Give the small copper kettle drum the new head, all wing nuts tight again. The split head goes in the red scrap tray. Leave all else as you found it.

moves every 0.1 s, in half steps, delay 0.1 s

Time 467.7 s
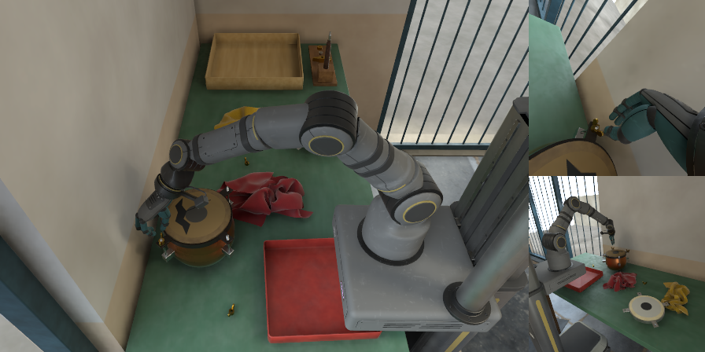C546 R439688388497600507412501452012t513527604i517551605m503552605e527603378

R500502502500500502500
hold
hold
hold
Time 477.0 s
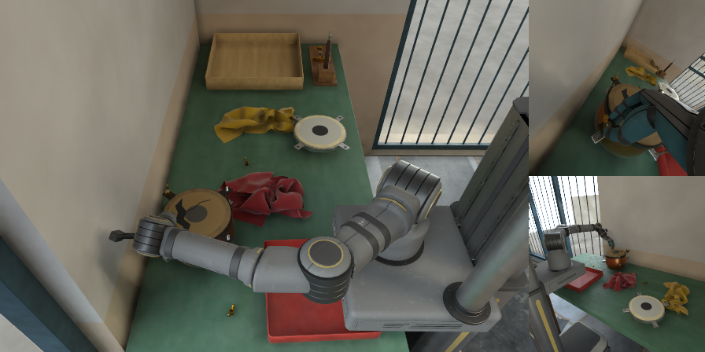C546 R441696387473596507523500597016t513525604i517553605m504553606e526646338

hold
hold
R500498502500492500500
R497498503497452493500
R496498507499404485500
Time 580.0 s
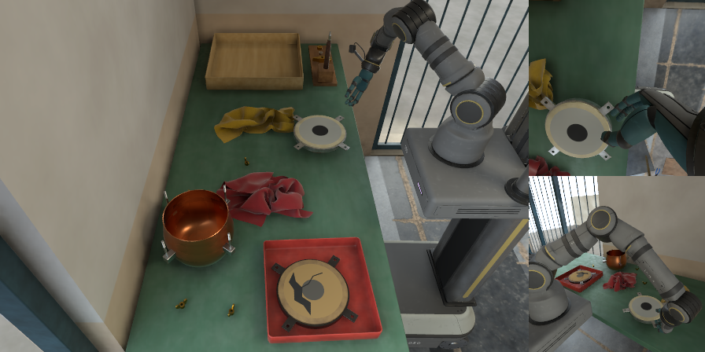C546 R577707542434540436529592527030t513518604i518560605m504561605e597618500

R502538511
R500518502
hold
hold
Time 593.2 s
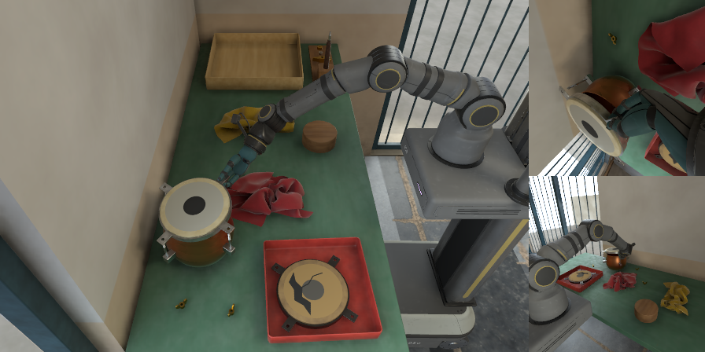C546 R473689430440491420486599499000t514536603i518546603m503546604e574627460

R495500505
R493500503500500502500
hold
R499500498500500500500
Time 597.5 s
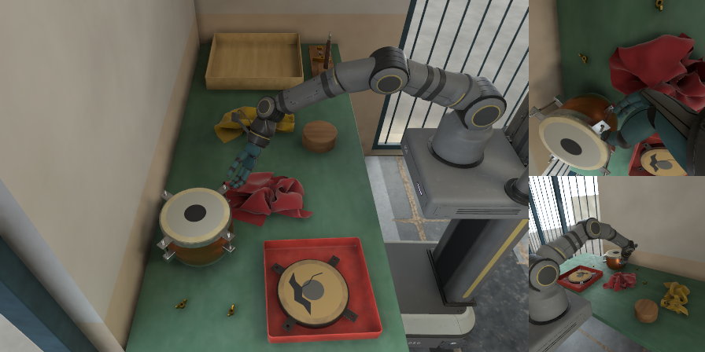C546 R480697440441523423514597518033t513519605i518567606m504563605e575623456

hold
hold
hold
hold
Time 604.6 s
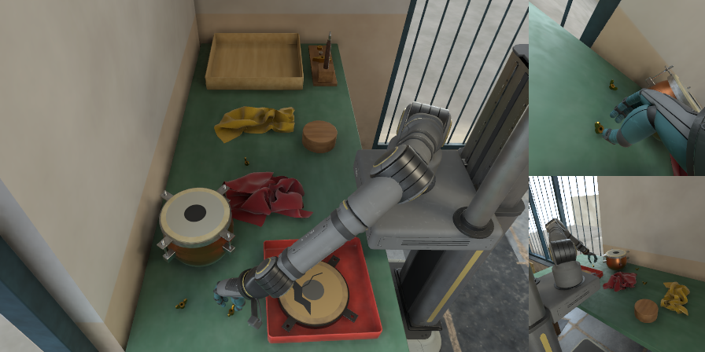C546 R481723359500600500409500541022t513522604i518557605m504557605e564631378

hold
R499516504500494500500
R499532504500490500500
R499542504500488500500
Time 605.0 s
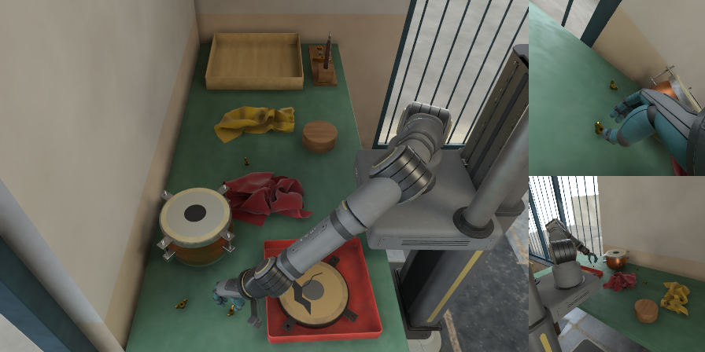C546 R480726360500600500408500539022t513522604i518557605m504557605e563632378

R497538503
R499530504
R500524502
hold
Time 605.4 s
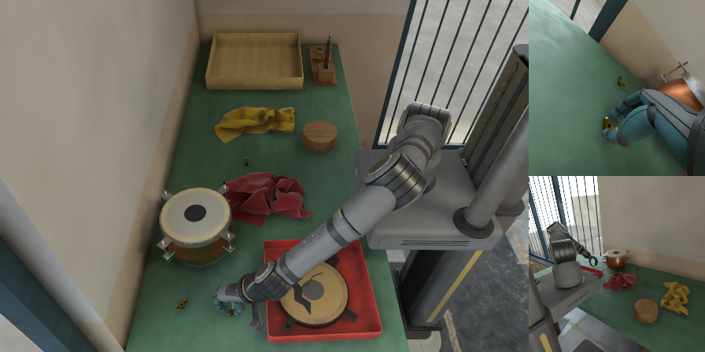C546 R480732360500600500407500536022t513522604i518557605m504557605e562635377

hold
R500500502
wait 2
Rt500504500i500494500m500495500
hold
Rt500504500i500494500m500495500
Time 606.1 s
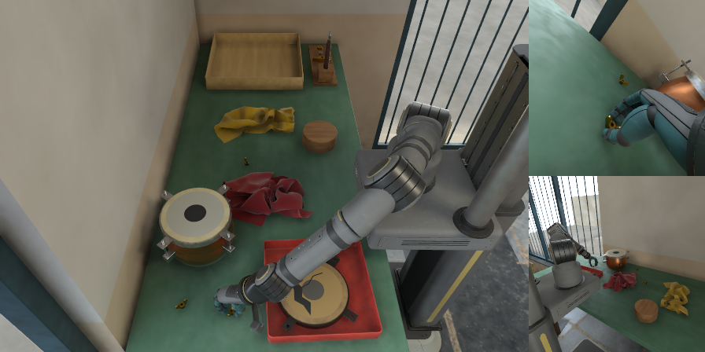C546 R480733360500600500407500536018t513524604i518555606m504555605e562637377

Rt500503500i500494500m500495500
Rt500503500i500494500m500495500
Rt500503500i500493499m500495500
Rt500499500i500498499m500495500
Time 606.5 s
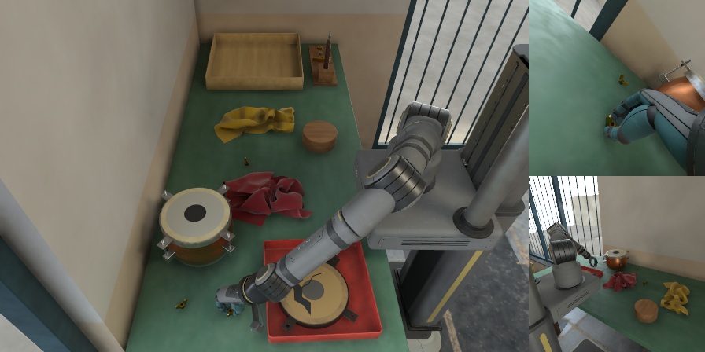C546 R480733360500600500407500536010t513527604i518549606m504549605e562637377

Rt500501500i500497499m500499500
Rt500506498i500496498m500500499
Rt501511497i500493498m500499499
R500494502t500508498i500495499m500499499
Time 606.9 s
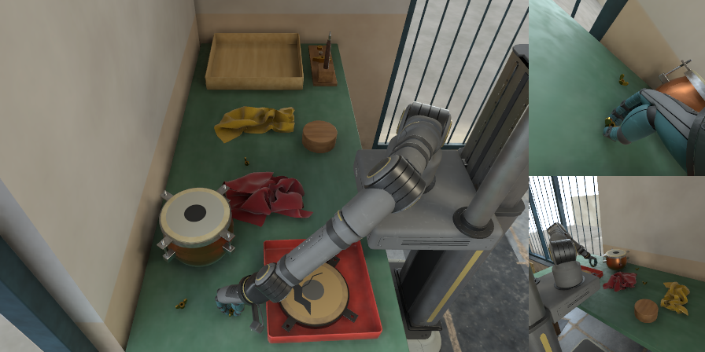C546 R480733360500600500407500536008t513527604i518546605m504548605e562637377

R500486502t501507498i499495499m500498499
R501468504500494500500t501507498
R503446507500486500500i499494498m500497499
R504412511500474500500
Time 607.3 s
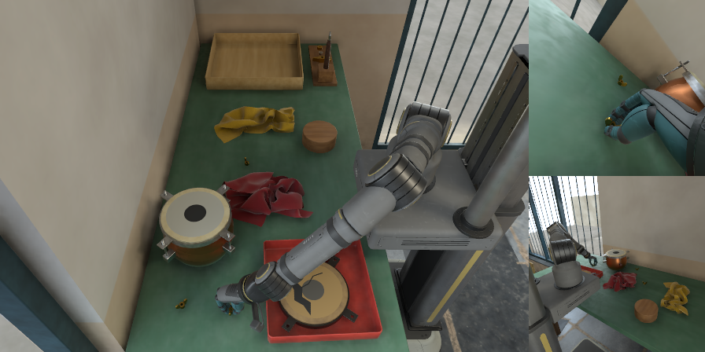C546 R480730360500600500406500534007t513528604i518546606m504548605e563632378

R507380516500464500500t502508498
R509356521500454500500t502509497i499493497m500497498
R511346521500450500500t502510497i499492497
R507354539500448498500
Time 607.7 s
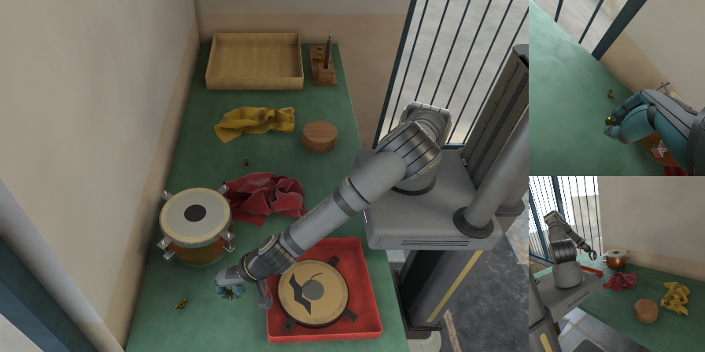C546 R481709363499600500401499512006t513528604i518546606m503547605e566611387

R497376565500446498500
R488412596500446498500
R482450613500450500500
R483482615500458500500e467472632
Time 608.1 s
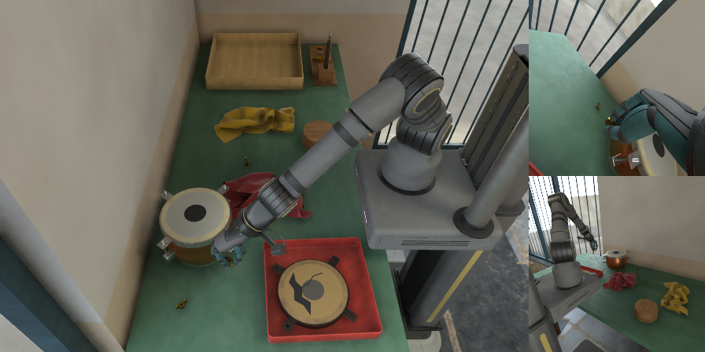C546 R481689374500600500402500479006t513528604i518546606m503547605e563595412

R488502602500466500500e469490612
R494516579500476500500
R497524547498486500500
R499526520
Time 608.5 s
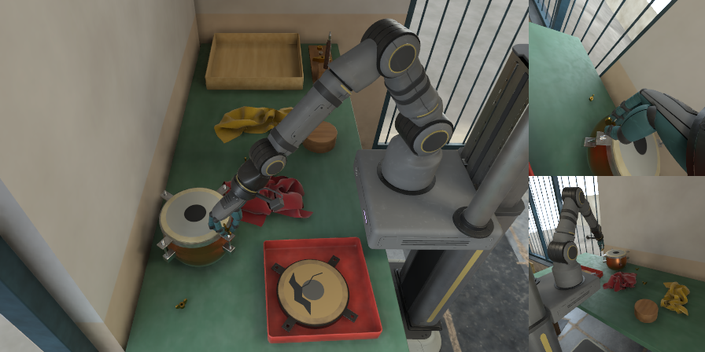C546 R479689391499600500408500460006t513528604i518546606m503547605e559594428

R499520504
hold
hold
hold
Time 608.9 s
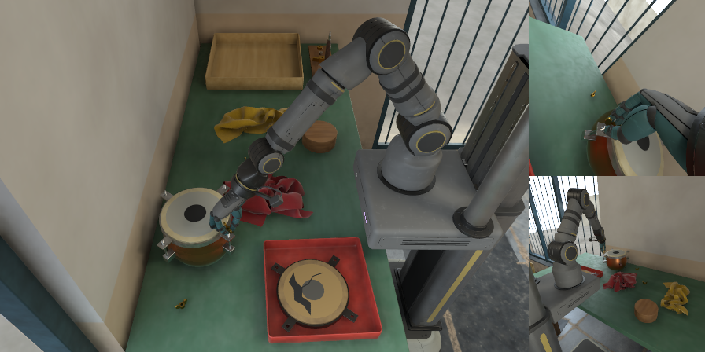C546 R479693392500600500409500459006t513528604i518546606m503547605e557595429

hold
Re499500506
Re497502514
Re493504519
Re493504523
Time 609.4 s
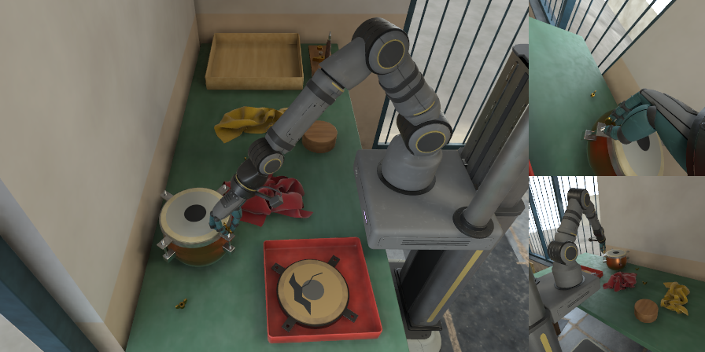C546 R479693392500600500409500459006t513528604i518546606m503547605e557595429

Re492504525
Re492506527
Re491508531
Re489512538
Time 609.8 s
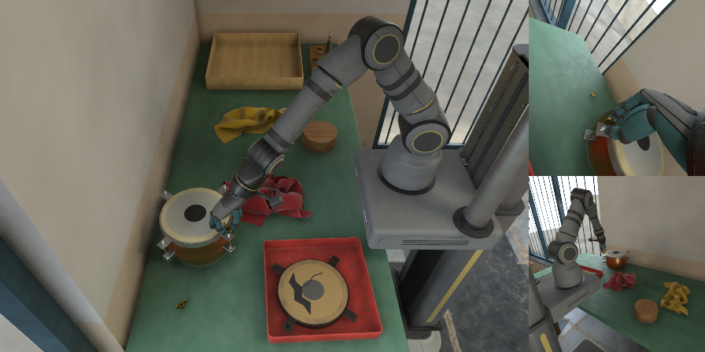C546 R479693392500600500409500459006t513528604i518546606m503547605e556596434

Re487516546
Re486520552
hold
hold
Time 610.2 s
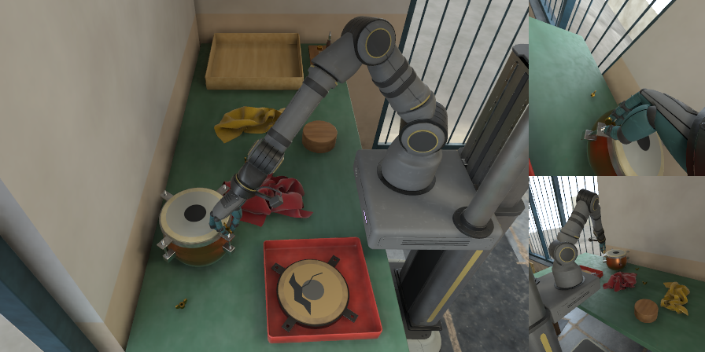C546 R479693392500600500409500459006t513528604i518546606m503547605e553599443

hold
hold
R500502500
R500504500
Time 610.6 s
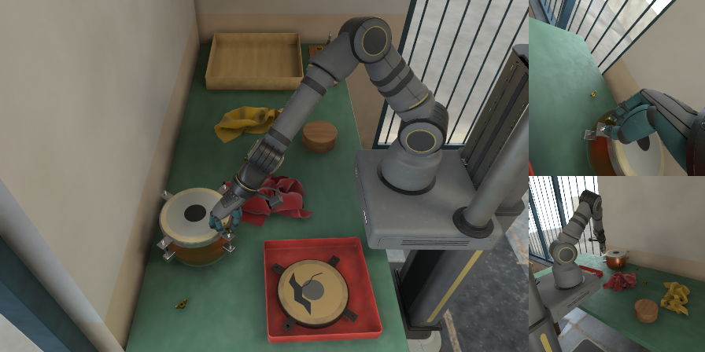C546 R479693392500600500409500459006t513528604i518546606m503547605e553599443

R500504500
R500504500
R500504500
R500506500
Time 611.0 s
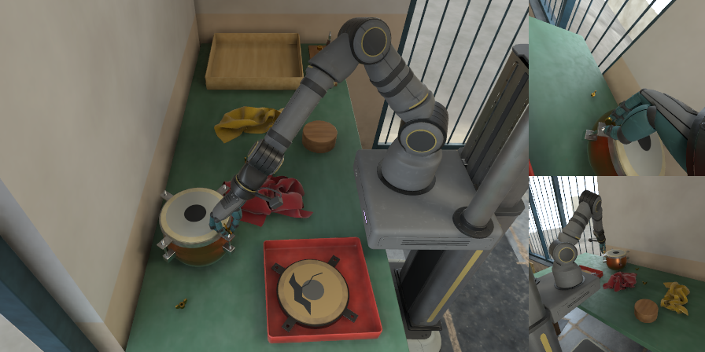C546 R479694392500600500409500459006t513528604i518546606m503547605e552599442

R500508502502500499500
R500508502
hold
hold
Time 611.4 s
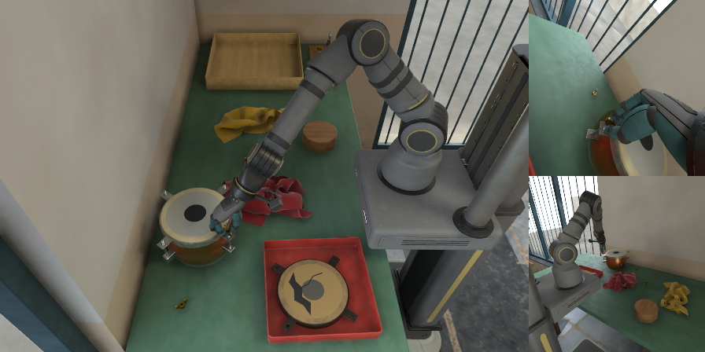C546 R479695392500600501409501459006t513528604i518546606m503547605e552600442

hold
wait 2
R500502500e497502505
R500504502
R500508502
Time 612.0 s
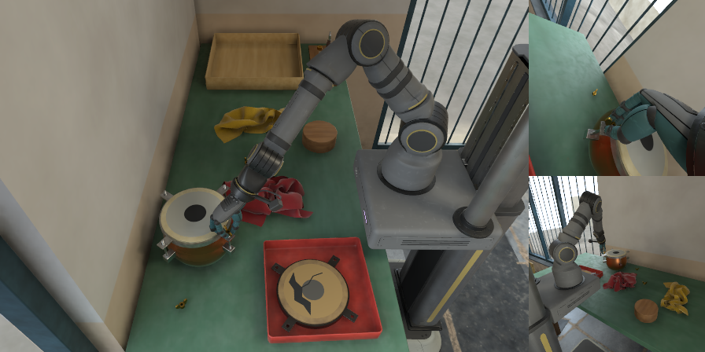C546 R479695392500600501409501459006t513528604i518546606m503547605e551600442

R500508502
R500506500
R500504500t501511497m501498500
hold
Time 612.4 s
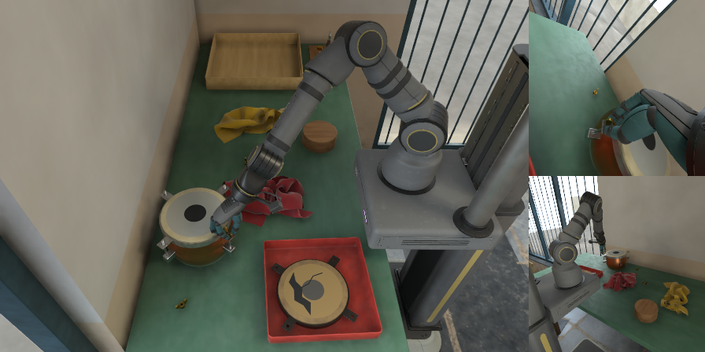C546 R479697392500600501409501459006t513528604i518545606m503547605e551601442

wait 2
Rt501506498i500496498m500499499
Rt500500499i500499500m499500500
Rt500499500i500501500m500501500
Rt500499500i500502500m500502500
Rt500498500i500503500m500503500
R500500502t500497500i500503500m500503500
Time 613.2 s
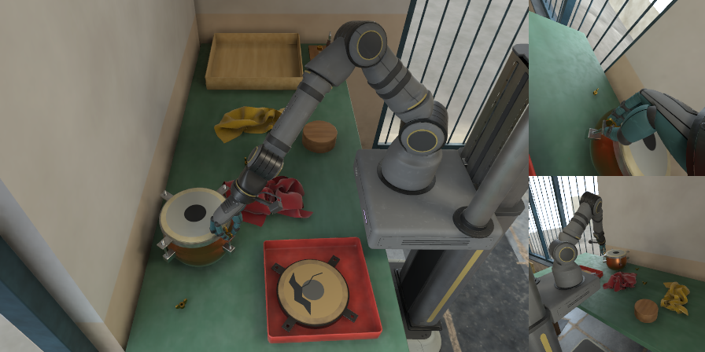C546 R479697392500600501409501459009t512526604i518546606m504549605e551601442

Ri500503500m500503500
Rt500499500i500506500m500503500
Rt500501500i500505500
hold
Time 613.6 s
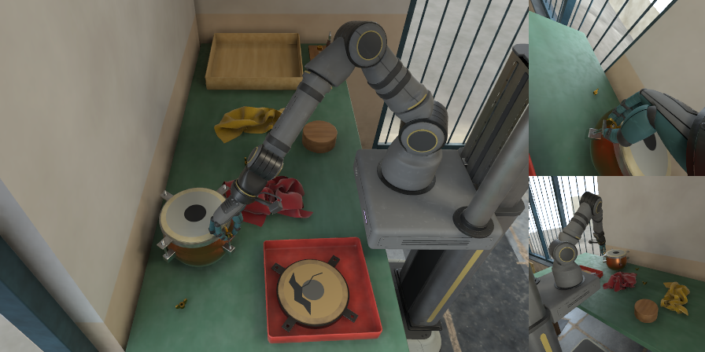C546 R479697392500600501409501459016t512523604i518552606m504552605e551601442

R500496500500510500500i500501500
R502488499500528500500
R502486499500560500500
R500488500500596500500
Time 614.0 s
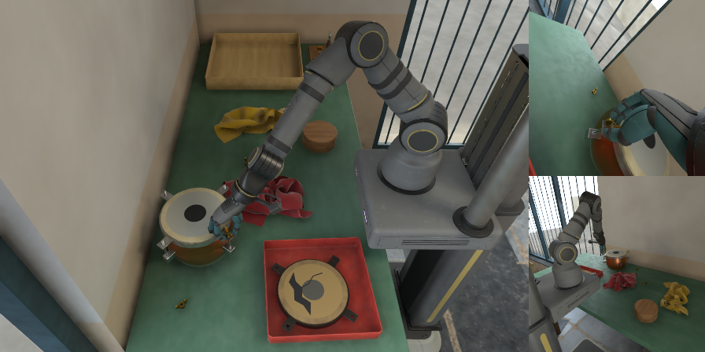C546 R479696392501600501405501468017t512524604i518554606m504553605e552599437

R496494501500622502500e489510434
R494496501501634502500
R495500503501636502500
R497500503502638500500t501501500
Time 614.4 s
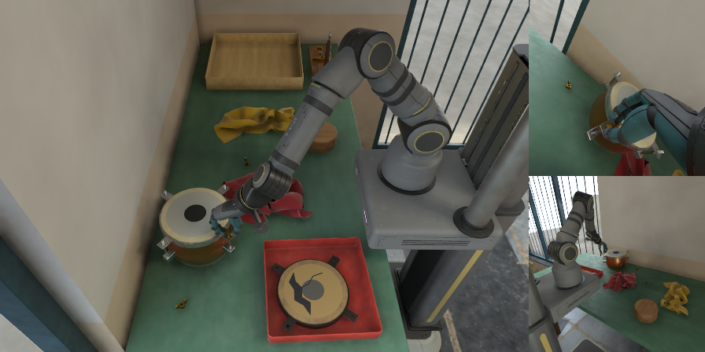C546 R479695392500600500408500539018t511524604i518554606m504554605e549602426

R499500506502638500500t502502500
R499500506502638499500t502503500e448590442
R501496504502612499500t503503500
R501486502500568498500t503503500
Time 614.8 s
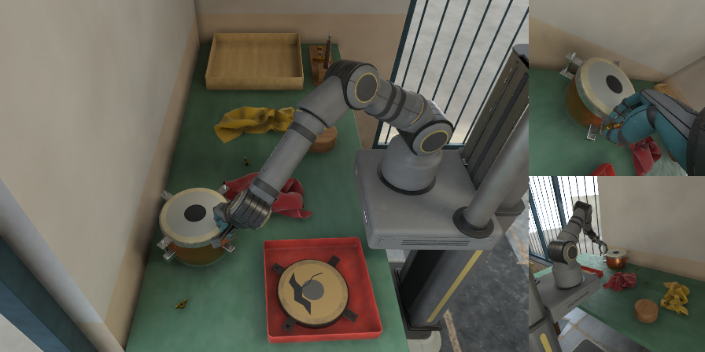C546 R478695392500600500467500594018t511524605i518554606m504554605e541615416

R502476500500500500500
R500472500500432500500
R504478501500384500500
R510488502500362500500e560408568
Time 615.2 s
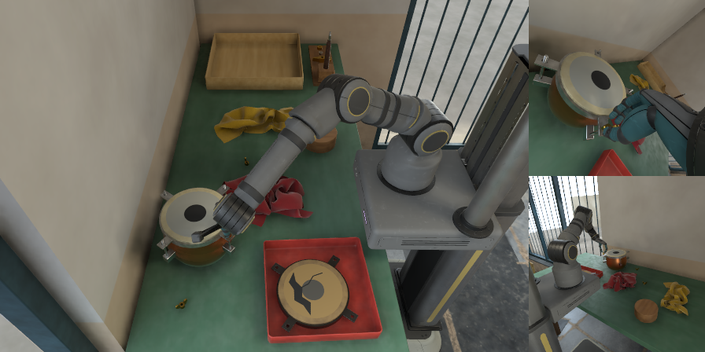C546 R478691392500600500462500592015t514526605i518554606m504554605e544609418

R518494502500358500500t499499500e563420572
R520498503500356500500
R520498503499360498500
R516500504499368498500
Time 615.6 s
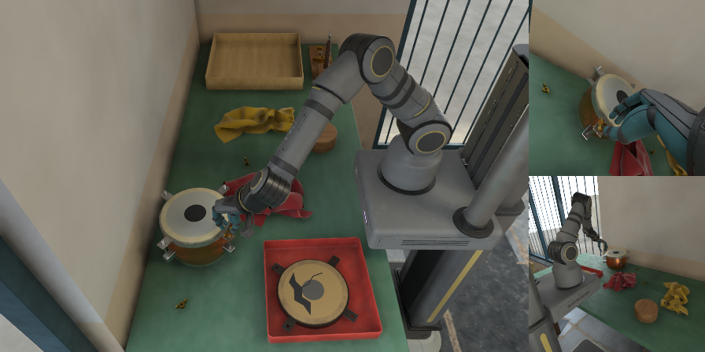C546 R481690392500600501405499530016t513525605i518554606m504554605e555596430

R512500503499378498500
R505502503498386500500e483530615
R501502502498392500500
R497498503496394499500
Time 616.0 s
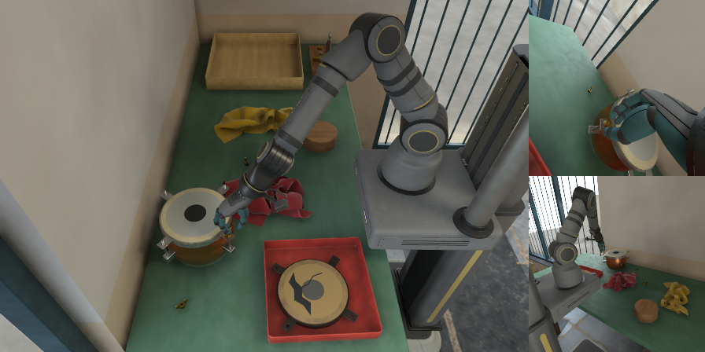C546 R484691392501600502410502457016t513525605i518554606m504554605e554599448

R495492505496388499500
R492490506494380499500
R490492506496370499500
R489498504497364497500
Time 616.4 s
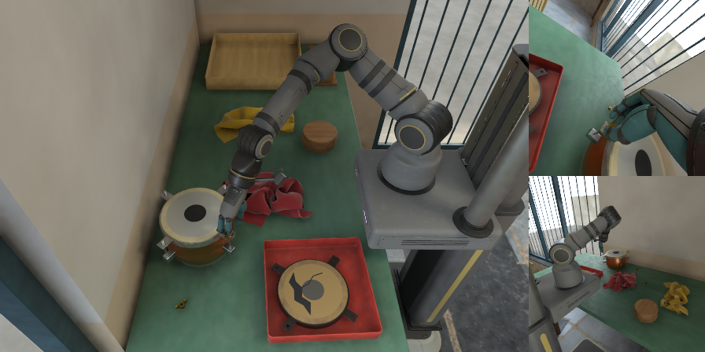C546 R483690393500600502459502409016t513525605i518554606m504554605e545628470

R487500501497358497500
R487506501497364495500e429576384
R494520501499404496500
R500534500501460496500
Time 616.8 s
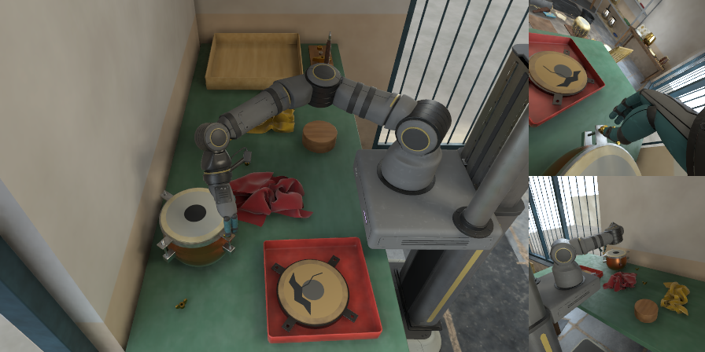C546 R480690393499600500540500408016t513525605i518554606m504554605e533643455

R502532500502536499500
R500516500500594500500
R500502498500630500500e558448602
R503498497498640500500
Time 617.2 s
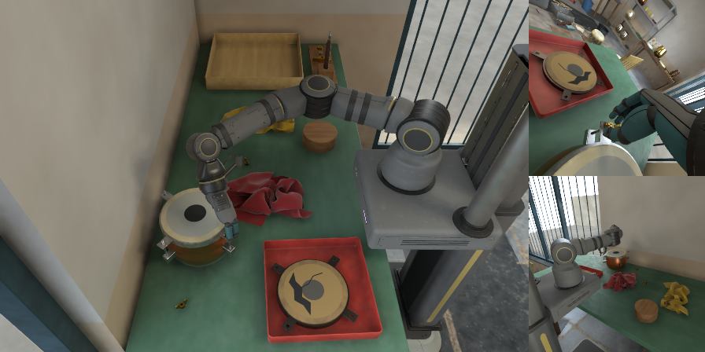C546 R480695393500600501528501404016t513525605i518554606m504554605e535643460

R501498496498636500500
R501500496498626501500e545348474
R499502498498616501500
R500504498498606501500
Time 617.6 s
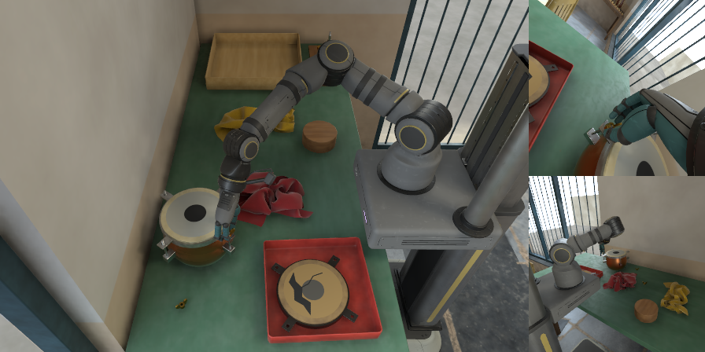C546 R480695392500600502449502414017t512524605i518554606m504554606e544624467

R498500500498602500500
R496492499498604501500e543408337
R492488500500612502500t502502499m499498499e530454373
R489488502499620504500e510488408
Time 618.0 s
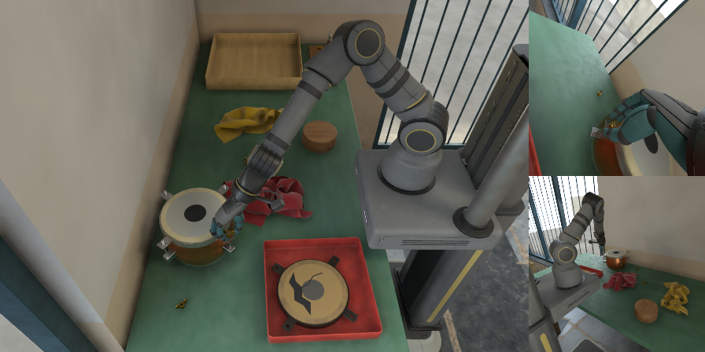C546 R480696391502600501405502468018t512524605i518554606m504555606e553598436

R489492504501630504500m500496499e486514427
R491494504501638504500
R495498505501644502500
R497498503502646500500t501502500m500498499
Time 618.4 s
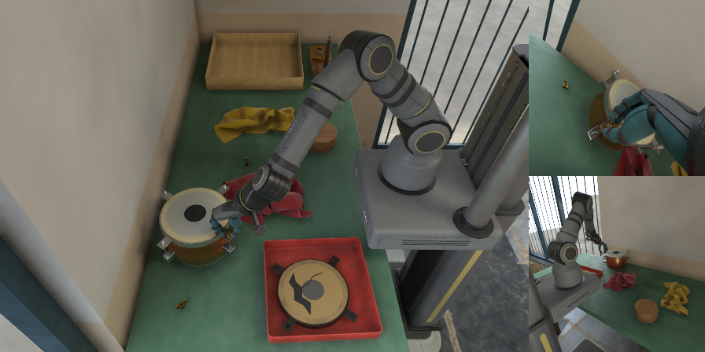C546 R479695392501600500406501535017t513524604i518554606m503553605e551600427

R499498504502646500500
R499498504502634500500t501503500e449592445
R501500502502592500500
Rt501503500
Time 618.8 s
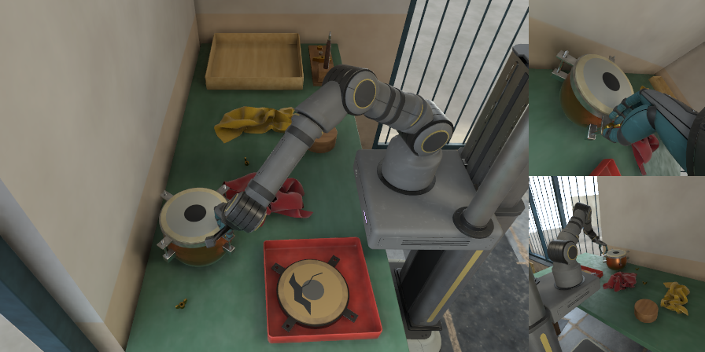C546 R478695392500600500474500597016t512524605i518554606m503553605e541617414

Rm500499500
hold
hold
R501488502500502500500m500499500
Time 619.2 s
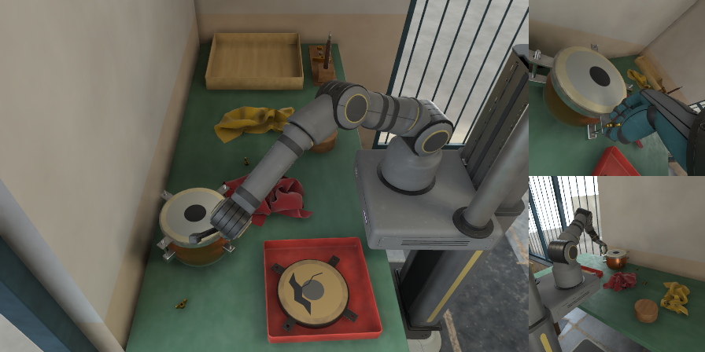C546 R478695392500600500485500599015t513526605i518554606m503553605e540618414

R501478502500494500500
R500470500498452500500t501502499m500499499
R500472498498404500500m500499499
R508480500500370500500t500500499
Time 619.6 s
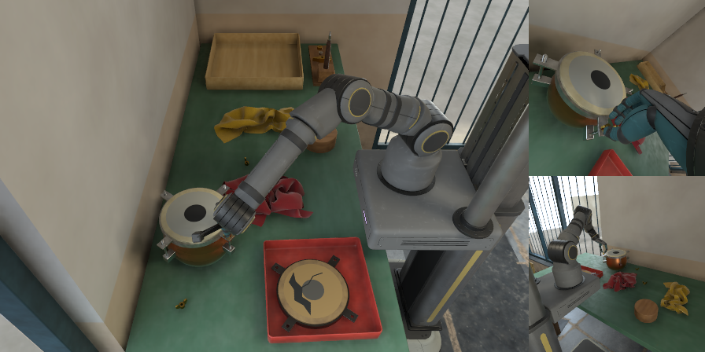C546 R478691392500600500462500592013t513527604i518554606m503553605e544611417

R518490502500360500500t499498500m500501500e564410567
R524498504500358500500e565424571
R523500506500358500500
R519500505498366500500
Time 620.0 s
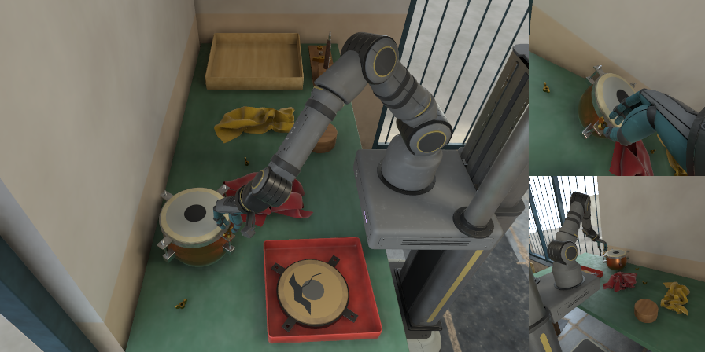C546 R481690392500600501405500530015t513526604i518554606m503553605e555597428

R516500504499376498500
R510500502499386498500
R505502503499394498500
R499500504498398500500e453588672
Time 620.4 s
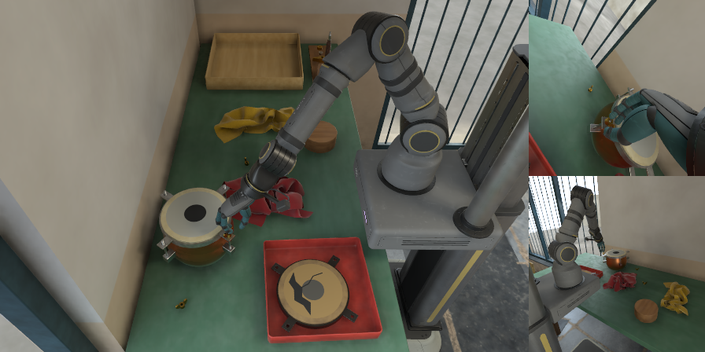C546 R485691392501600502409502459016t513526604i518554606m503553605e557596442

R495494505496396501500
R490490506494390501500
R488490505494382499500
R487494503497372497500
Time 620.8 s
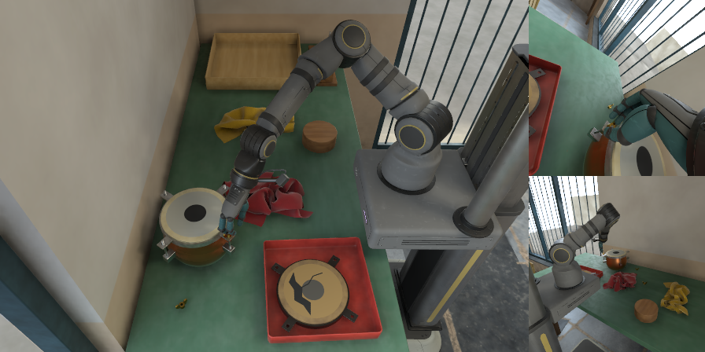C546 R484690393500600502454501411016t513525604i518554606m503553605e547622470

R485500503499364498500
R485502501499358498500
R486508499499370498500e431566383
R492522498499414498500e454546409
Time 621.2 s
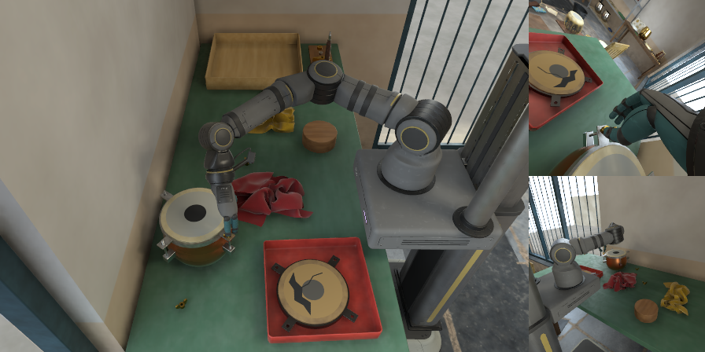C546 R481690393499600500534501406016t513525604i518554606m503553605e535641459

R498534500500474498500
R502528500502548499500
R500514500502604500500
R500502498500634500500e559440598
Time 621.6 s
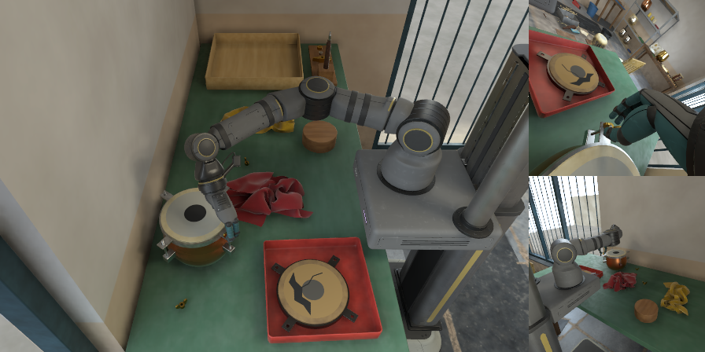C546 R480695393500600501524501403016t513525604i518554606m503553605e536643461

R501498496498640501500
R501498496498634501500m500499500
R501500496498624500500e545340457
R500502498498614500500
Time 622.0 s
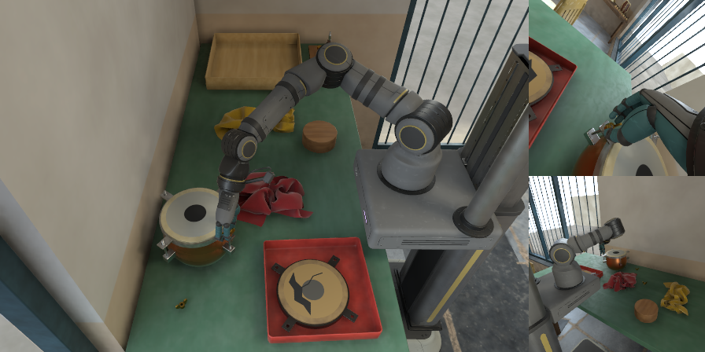C546 R480695392500600502446502416017t511525604i518554606m504554605e545622466

R499504498498606500500t502501501
R496498499500600502500e548374324
R494490501500604502500
R491488502499612504500t502502500m500498500
